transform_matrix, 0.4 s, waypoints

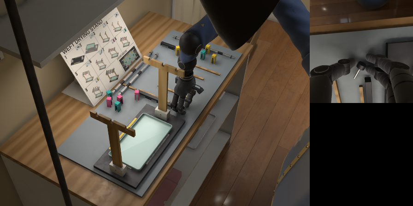R 638 -278 33, 0 -1 -100, 26 97 -1, 22, tips 0 -24 178, 15 19 178, -15 21 179. Base. Camera 248 908 1318, 29 -64 -71, -91 -41 0
matrix: -0.967 0.256 -0.002 0.638 0.256 0.967 -0.006 -0.278 0.000 -0.006 -1.000 0.033; gripper: 0.022; thumb: 0.000 -0.024 0.178; index: 0.015 0.019 0.178; middle: -0.015 0.021 0.179
base: 0.000 0.000 0.000

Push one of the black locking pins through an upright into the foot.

matrix: -0.966 0.259 -0.002 0.638 0.259 0.966 -0.002 -0.277 0.002 -0.002 -1.000 0.030; gripper: 0.000; thumb: 0.000 -0.016 0.177; index: 0.015 0.010 0.178; middle: -0.015 0.016 0.178
